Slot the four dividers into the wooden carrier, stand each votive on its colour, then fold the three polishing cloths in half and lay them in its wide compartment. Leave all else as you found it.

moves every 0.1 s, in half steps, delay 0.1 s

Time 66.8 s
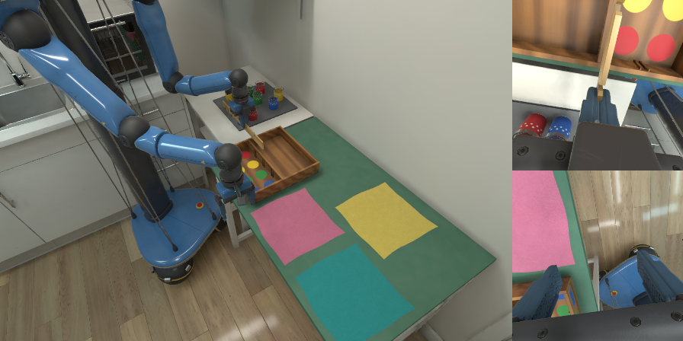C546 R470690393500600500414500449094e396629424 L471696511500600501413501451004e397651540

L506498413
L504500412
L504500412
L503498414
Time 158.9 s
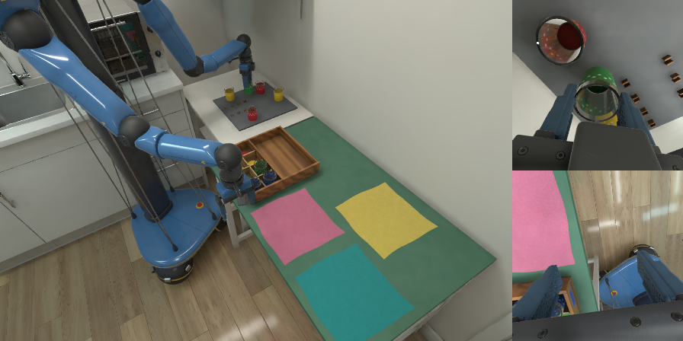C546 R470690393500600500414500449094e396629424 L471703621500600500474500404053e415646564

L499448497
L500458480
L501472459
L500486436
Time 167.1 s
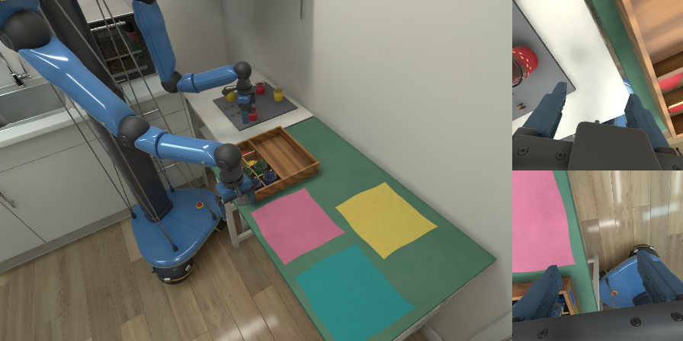C546 R470690393500600500414500449094e396629424 L474699536500600499485499401076e395652541

L495500596501494498500
L489500595
L482500595502496501500
L479498593502496501500
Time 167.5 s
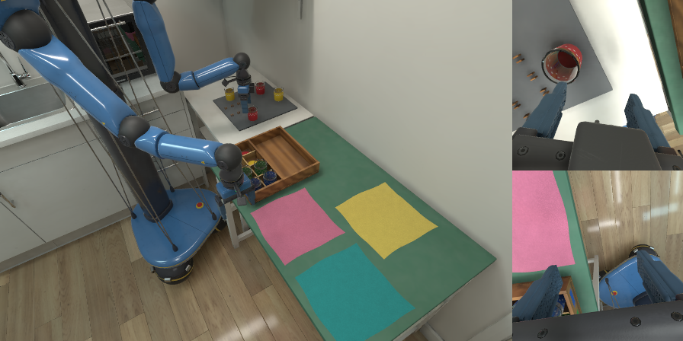C546 R470690393500600500414500449094e396629424 L472699557501600499488499401076e394652541

L474498594503496499500
L470500592503494499500
L465502589502494501500
L461500588502496501500
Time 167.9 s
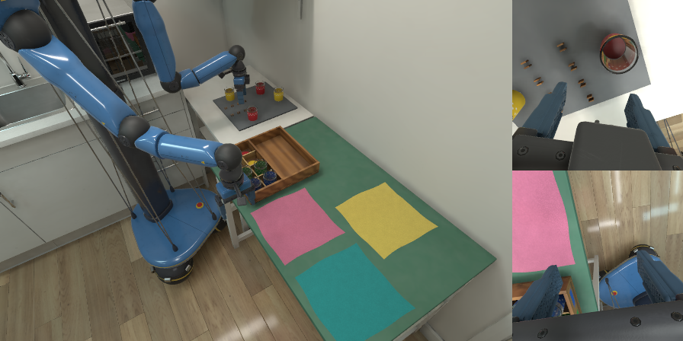C546 R470690393500600500414500449094e396629424 L465699577501600499492499400076e394652541

L459500587502496501500
L457500588502496501500
L457500588502496501500
L459500587502496501500
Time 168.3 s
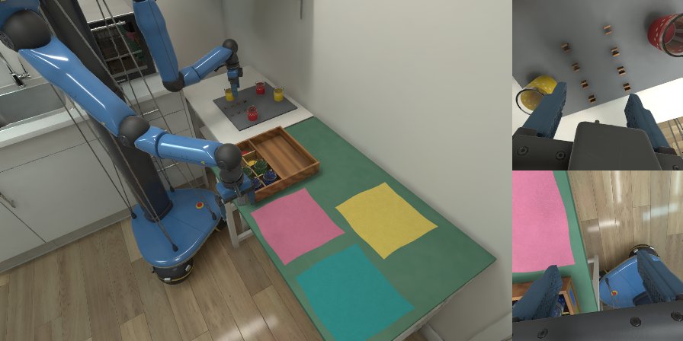C546 R470690393500600500414500449094e396629424 L456699596501600499495499400076e396651543

L460500585502496501500
L462500582502496501500
L468508567502496501500
L476518549
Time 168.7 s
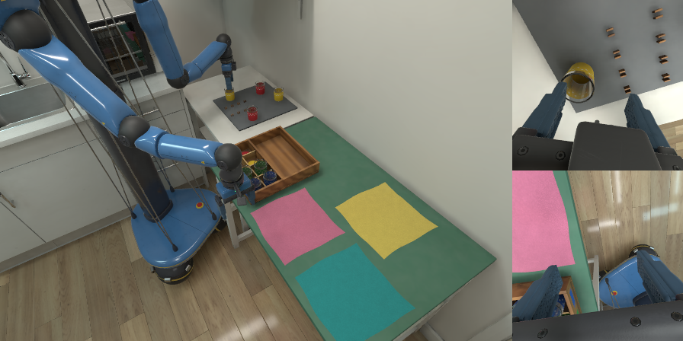C546 R470690393500600500414500449094e396629424 L447699613501600499498499400076e399651549

L487528529502498501500
L494538515
L498542505
L499540502
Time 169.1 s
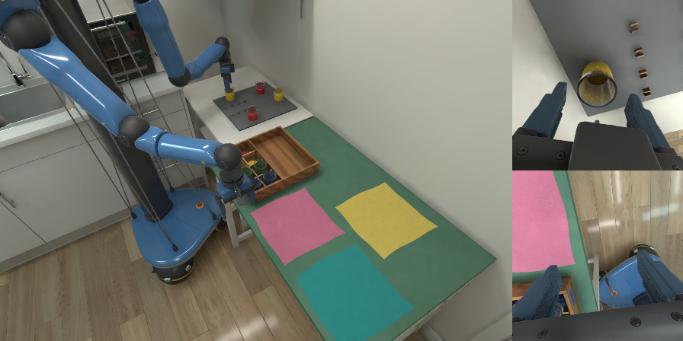C546 R470690393500600500414500449094e396629424 L444706619500600500499500400076e400651552

L500530500
L500520500
L500510500
hold
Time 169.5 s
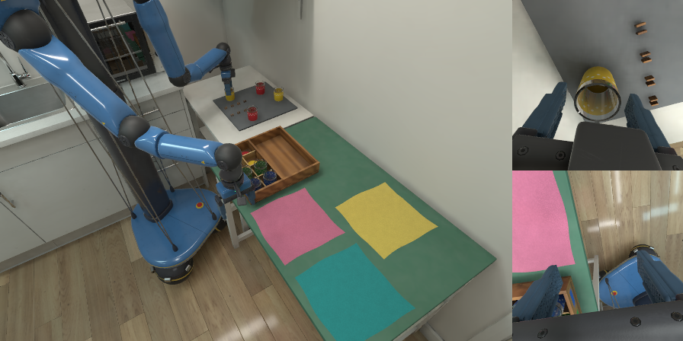C546 R470690393500600500414500449094e396629424 L444713619500600500499500400076e400651552

hold
L500500500500500500495
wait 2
L500500500500500500495
hold
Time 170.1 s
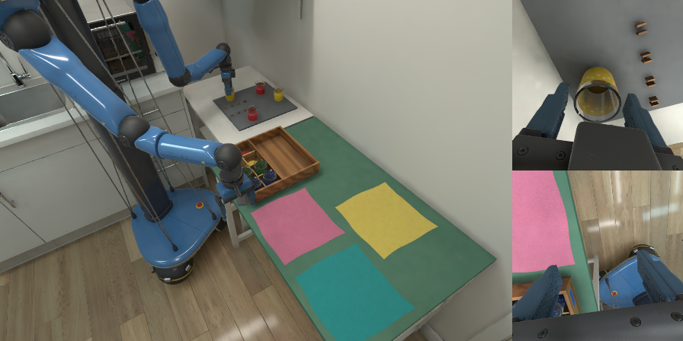C546 R470690393500600500414500449094e396629424 L444713619500600500499500400071e401651552

L500498500500500500495
hold
L500500500500500500495
hold
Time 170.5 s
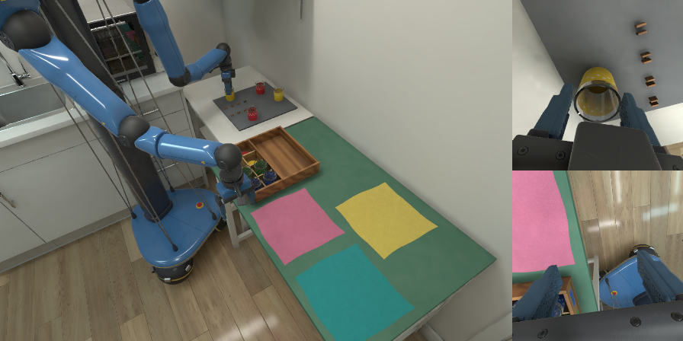C546 R470690393500600500414500449094e396629424 L444713619500600500499500400061e401651552

L500500500500500500495
hold
L500498500500500500495
hold
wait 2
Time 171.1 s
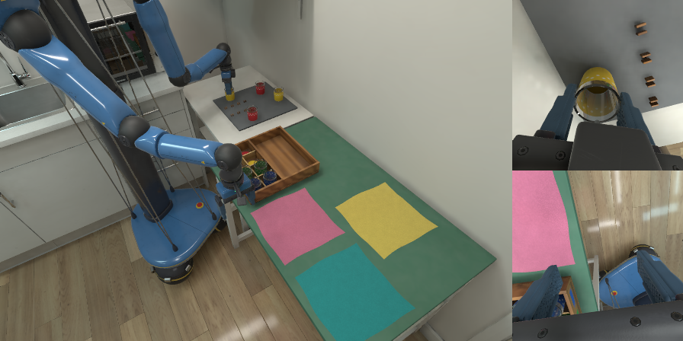C546 R470690393500600500414500449094e396629424 L444713619500600500499500400052e401651552

hold
L500492500
L500482500
L498468499
L498456499
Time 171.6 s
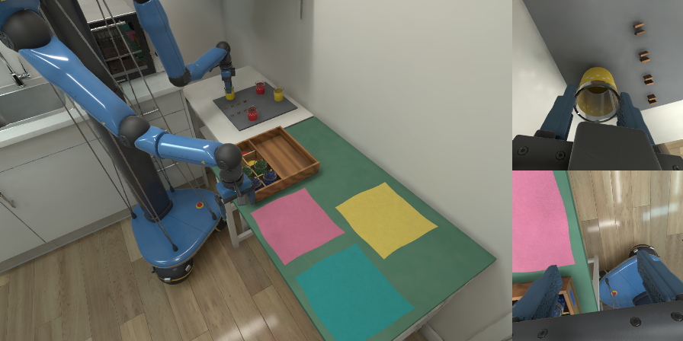C546 R470690393500600500414500449094e396629424 L444710619500600500499500400052e401651552

L500448500
L500446500
L500446500
L501450498
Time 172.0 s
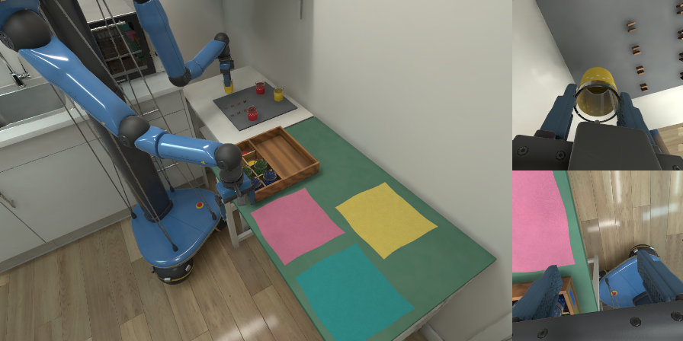C546 R470690393500600500414500449094e396629424 L444699619500600500499500400052e401651552

L507458484
L518470464500502500500
L528484442500504500500
L534496428500504500500
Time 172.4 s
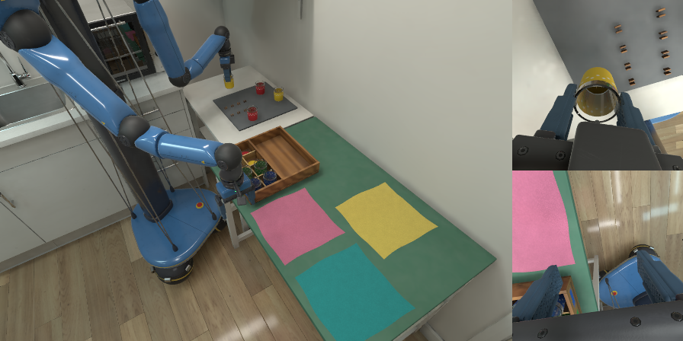C546 R470690393500600500414500449094e396629424 L447691613500600500499500400052e401651551

L537500420500504500500
L538500418498504499500
L537500420498504499500
L537500420498504499500
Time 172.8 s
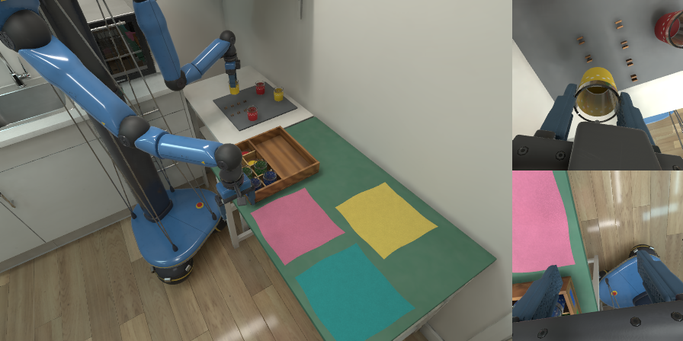C546 R470690393500600500414500449094e396629424 L455690596500600501495501400052e398651545

L537498420498504499500
L535500419498504499500
L536500418498504499500
L534500417498504499500
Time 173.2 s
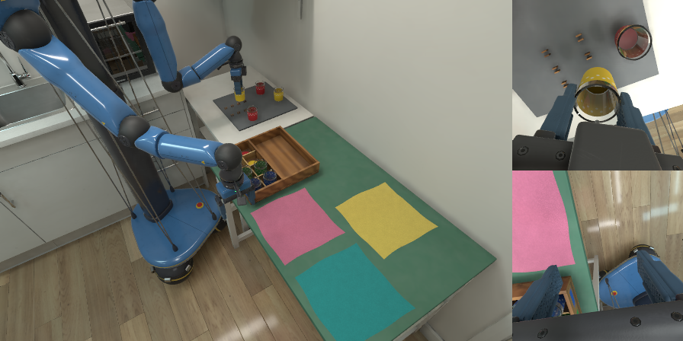C546 R470690393500600500414500448094e396629424 L464690578500600501492501400052e395651542

L533500416498504499500
L528500416498504499500
L524498415498504499500
L521498413500506500500
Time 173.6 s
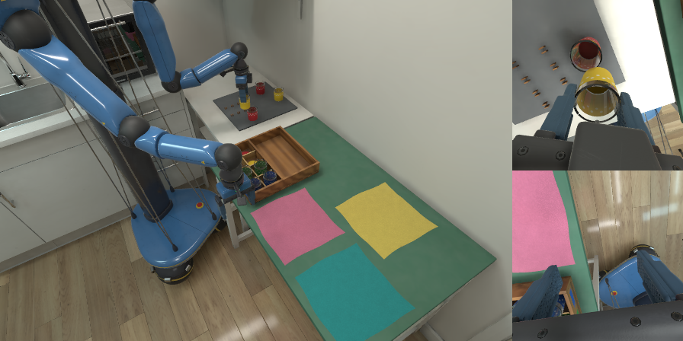C546 R470690393500600500414500449094e396629424 L470690560500600500489500401052e395652541

L519500412500506500500
L515500412498504499500
L513498412498504499500
L510500413497506501500
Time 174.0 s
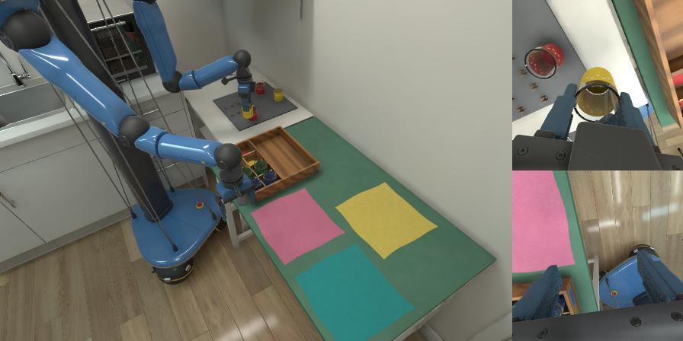C546 R470690393500600500414500449094e396629424 L474690543500600501486501401052e396651541

L506500411497506501500
L505500410498506499500
L506498411
L506498411500504500500
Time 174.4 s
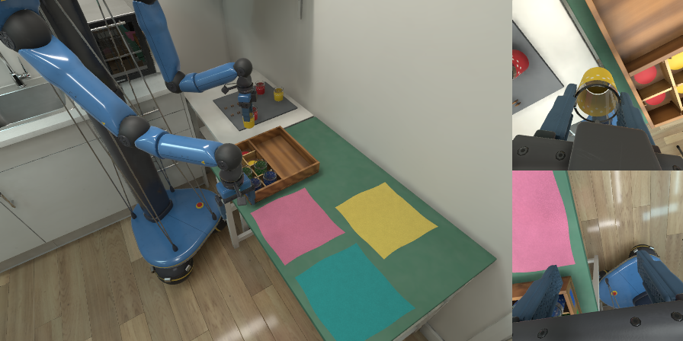C546 R470690393500600500414500448094e396629424 L476691521501600501481501402052e400651540

L506500411499506502500
L506500411497506501500
L506498411498504499500
L506498411498504499500
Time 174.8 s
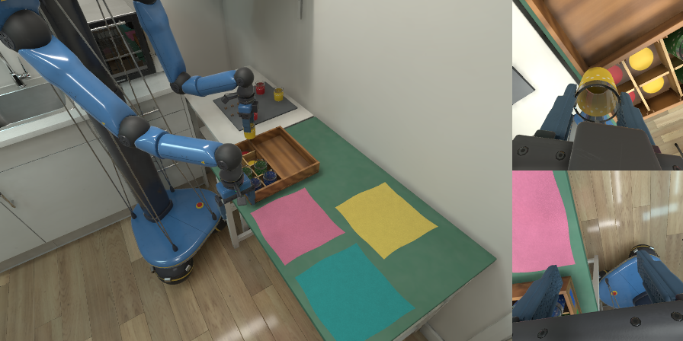C546 R470690393500600500414500449094e396629424 L477691501500600501477501403052e406650535

L506500417498506499500
L506502426
L504510445500504500500
L503520464
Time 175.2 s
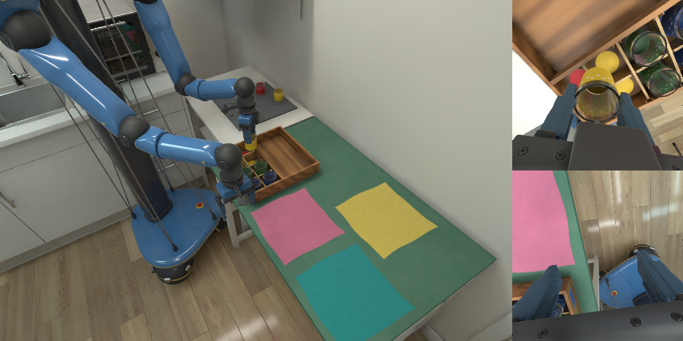C546 R470690393500600500414500449094e396629424 L478691485501600500475500403052e413649528

L501530483
L502536496
L499538502
L499538502
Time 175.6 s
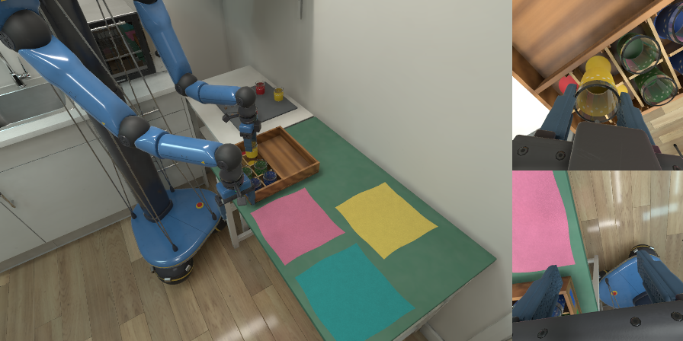C546 R470690393500600500414500448094e396629424 L479697480500600501474501404052e414648526

L500538500
L500538500
L500530500
L500522500
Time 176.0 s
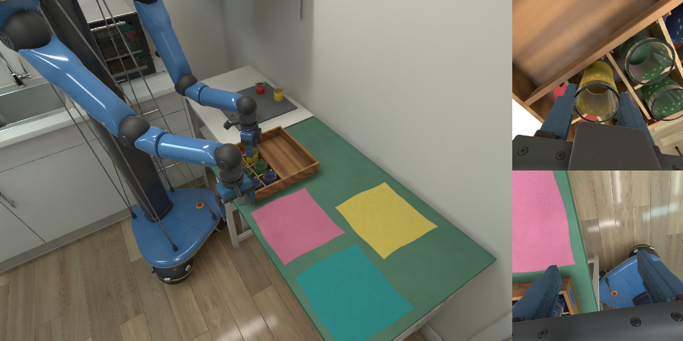C546 R470690393500600500414500449094e396629424 L479707480500600500473501404052e414648527

L500516500
L500512500
L498510499
L498510499
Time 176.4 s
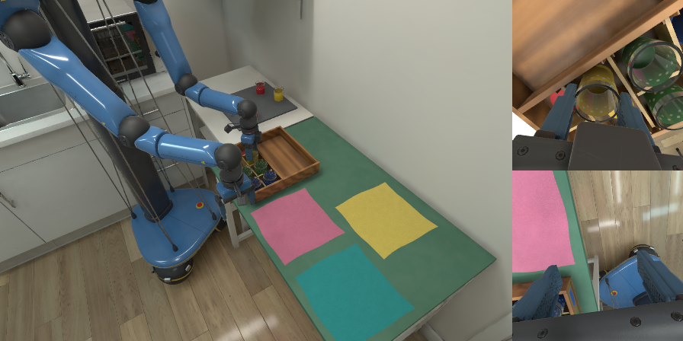C546 R470690393500600500414500449094e396629424 L479711480501600500473500404052e414648527

hold
hold
L499502502500500500515
hold
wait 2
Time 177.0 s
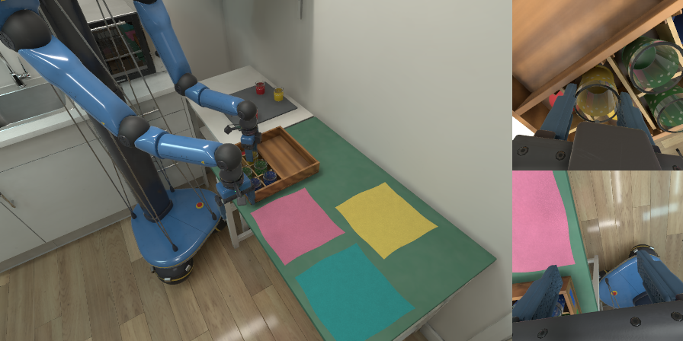C546 R470690393500600500414500449094e396629424 L479712480501600500473500404052e414648527

hold
L500500500
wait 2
L500492500
L500482500
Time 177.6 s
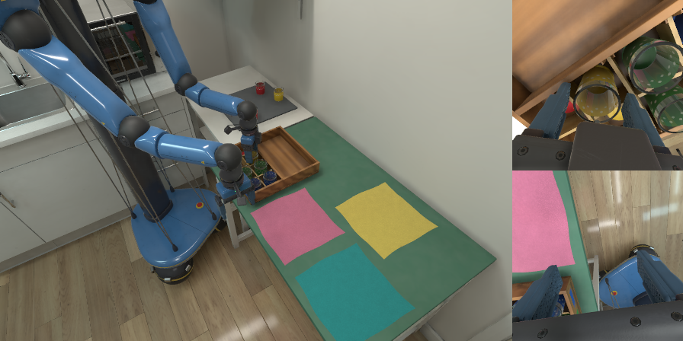C546 R470690393500600500414500449094e396629424 L479712480501600500473501404067e414648527

L500466500
L500452504
L505448518500498500500
L509456534499496502508
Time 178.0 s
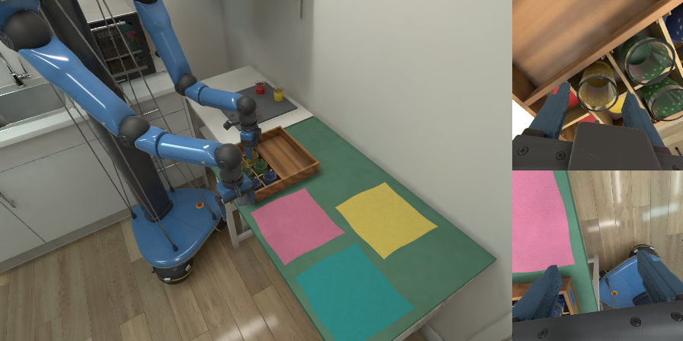C546 R470690393500600500414500448094e396629424 L479705481501600500473500404067e413648527

L515474559499492502500
L521492581500490500500
L523500591500488500500
L525500592500488500500
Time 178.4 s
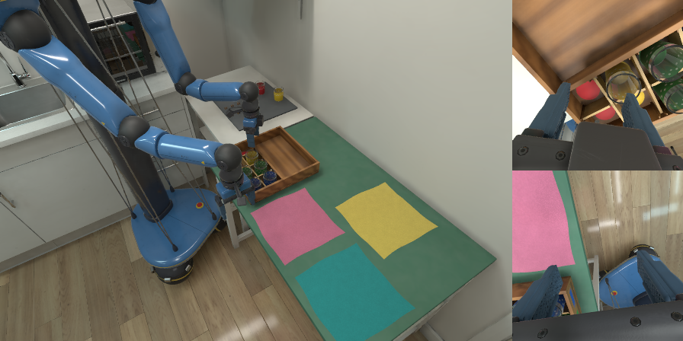C546 R470690393500600500414500449094e396629424 L482699493500600500479500402067e412649531

L525500592503488499500
L524500589503488499500
L524500589500488500500
L525498592500490500500
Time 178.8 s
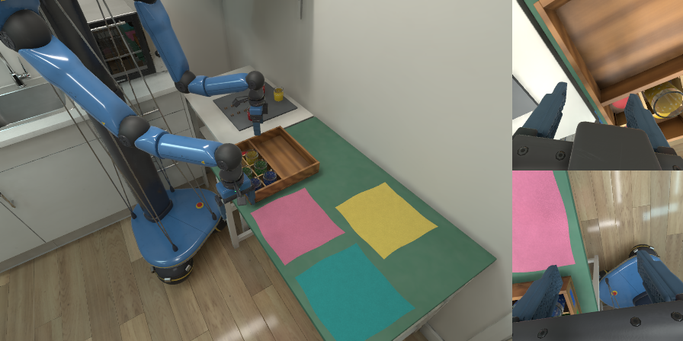C546 R470690393500600500414500449094e396629424 L488699513500600500488500401075e411650536

L525498592503490499500
L525500592503488499500
L525500592500488500500
L525500592500488500500
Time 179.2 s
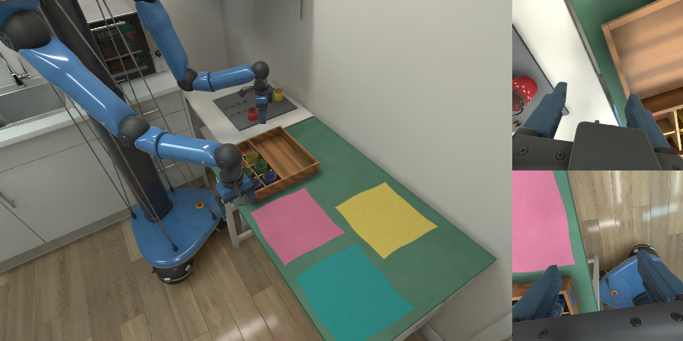C546 R470690393500600500414500449094e396629424 L493699534500600500497500400075e413649540

L524498589503488499500
L526498590503488499500
L525500592502488501500
L525498592500488500500
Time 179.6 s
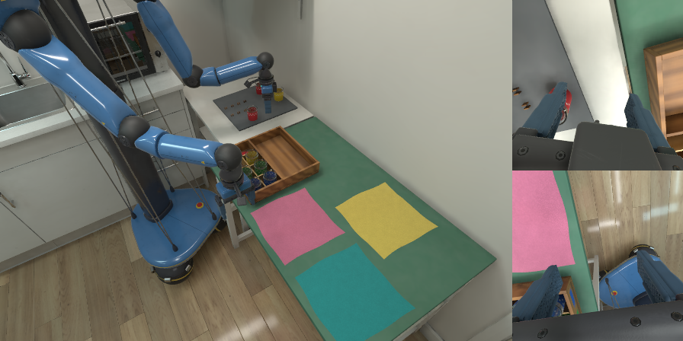C546 R470690393500600500414500449094e396629424 L498699554500600500506500400075e419648544

L523498591500490500500
L523500591503490499500
L526500590503488499500
L524498589500488500500
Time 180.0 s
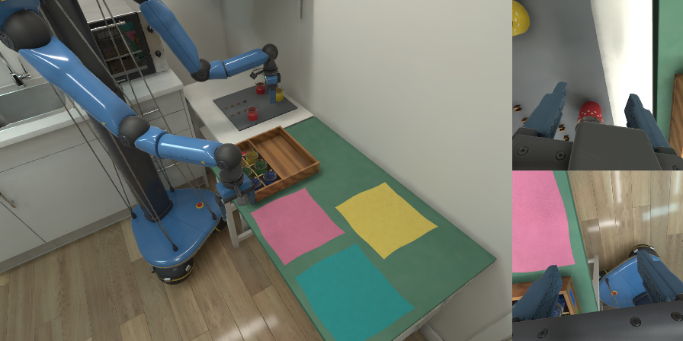C546 R470690393500600500414500449094e396629424 L503699572500600499513499401075e427644551

L523498591500488500500
L523498591503488499500
L524498589503488499500
L523500582500490500500
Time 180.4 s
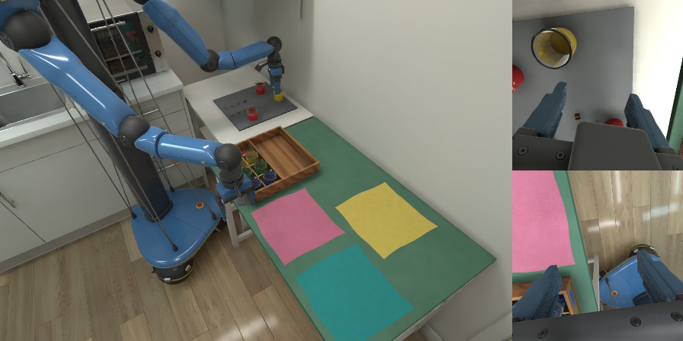C546 R470690393500600500414500449094e396629424 L509699595500600500523500403075e436638561

L519508567500492500500
L513516550501494498500
L508528527501496498500
L503536512
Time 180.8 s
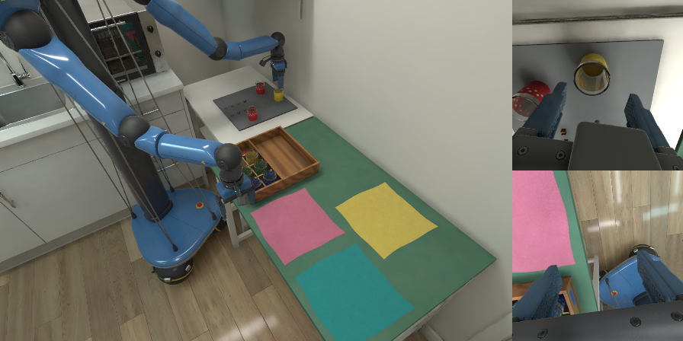C546 R470690393500600500414500449094e396629424 L513701610500600499529499404075e444630570

L501540503
L500540500
L500530500
L500520500
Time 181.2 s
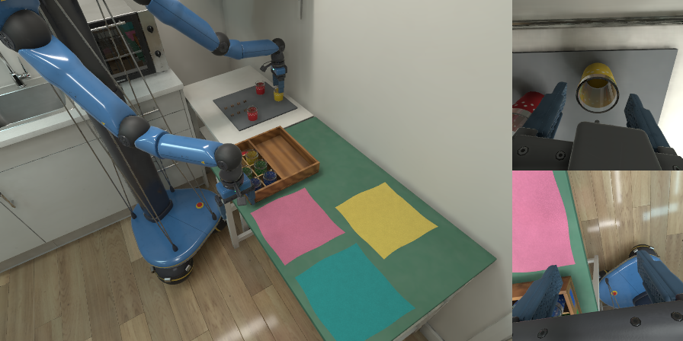C546 R470690393500600500414500449094e396629424 L513710611500600500530500405075e448626573

hold
L500502500
hold
hold
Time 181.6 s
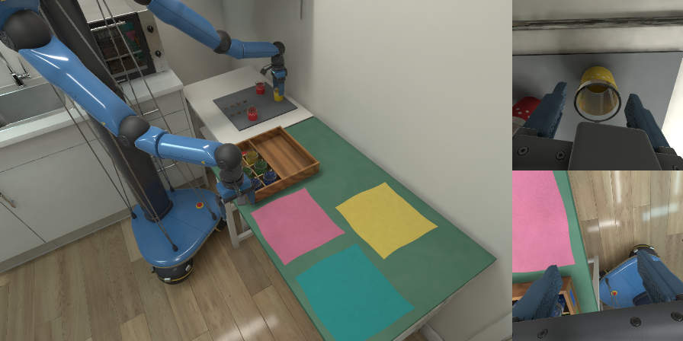C546 R470690393500600500414500448094e396629424 L513713611500600500530500405075e449625574

L500498500500500500495
hold
hold
hold
L500500500500500500495
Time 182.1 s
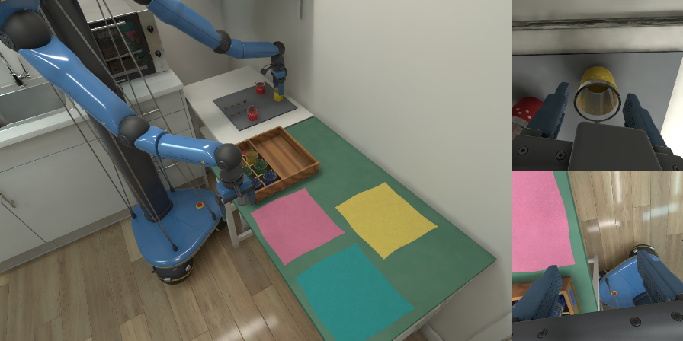C546 R470690393500600500414500449094e396629424 L513712611500600500530500405070e449625574

hold
L500498500500500500495
hold
L498500499500500500495
